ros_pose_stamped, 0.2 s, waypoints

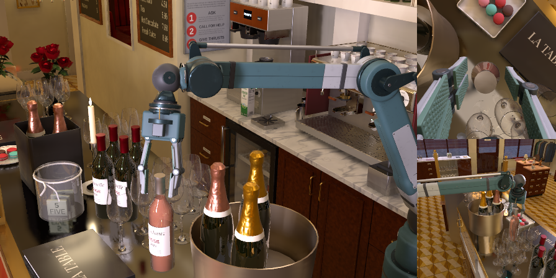R 983 -171 1486, 23 25 -94, 74 -67 0, 71. Camera 1540 1096 2180, -46 -81 -37, -87 49 0
pose: {position: {x: 0.9825, y: -0.1710, z: 1.4863}, orientation: {x: -0.900, y: -0.400, z: -0.159, w: 0.071}}
gripper: {position: 0.0706}

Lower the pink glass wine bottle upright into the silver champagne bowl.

pose: {position: {x: 0.9823, y: -0.1710, z: 1.4866}, orientation: {x: -0.900, y: -0.400, z: -0.159, w: 0.071}}
gripper: {position: 0.0333}
